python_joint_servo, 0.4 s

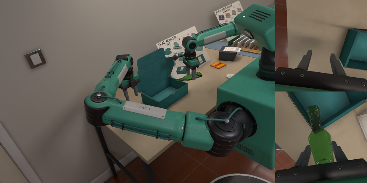R joints 109 44 -106 108 102 -84 -6, 555 -202 897, 0 -1 -100, 92 -39 0, 57. L joints 106 37 -100 91 103 -90 52, 634 197 931, -1 0 -100, 0 -100 0, 50. Torso joints 491. Base. Camera -179 680 1543, 71 -46 -53, -62 -77 -17
right.servo_j([1.904, 0.768, -1.851, 1.882, 1.781, -1.462, -0.101])
right.gripper.move(0.057)
left.servo_j([1.846, 0.653, -1.739, 1.582, 1.791, -1.570, 0.906])
left.gripper.move(0.050)
torso.move(0.491)
base.move(0.000, 0.000, 0.000)

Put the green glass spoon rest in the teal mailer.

right.servo_j([1.834, 0.545, -1.786, 1.714, 1.777, -1.467, -0.582])
right.gripper.move(0.042)
left.servo_j([1.845, 0.654, -1.740, 1.584, 1.790, -1.569, 0.907])
torso.move(0.493)
